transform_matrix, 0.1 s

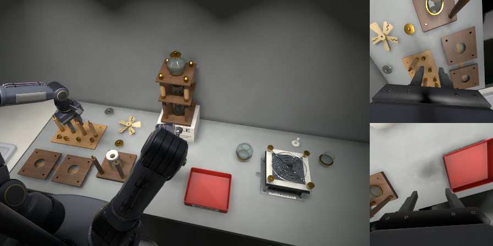R 382 -278 981, 1 0 -100, -23 -97 0, 72. L 487 213 1001, 0 0 -100, -92 39 0, 37. Base. Camera -119 -472 1887, 63 15 -77, 21 -98 -2
right matrix: 0.972 -0.234 0.007 0.382 -0.234 -0.972 0.002 -0.278 0.006 -0.004 -1.000 0.981; gripper: 0.072
left matrix: -0.393 -0.919 -0.001 0.487 -0.919 0.393 -0.003 0.213 0.003 0.000 -1.000 1.001; gripper: 0.037
base: 0.000 0.000 0.000

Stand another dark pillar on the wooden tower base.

right matrix: 0.972 -0.234 0.007 0.382 -0.234 -0.972 0.003 -0.278 0.006 -0.004 -1.000 0.981
left matrix: 0.049 -0.999 0.000 0.523 -0.999 -0.049 -0.003 0.248 0.003 0.001 -1.000 0.999; gripper: 0.040
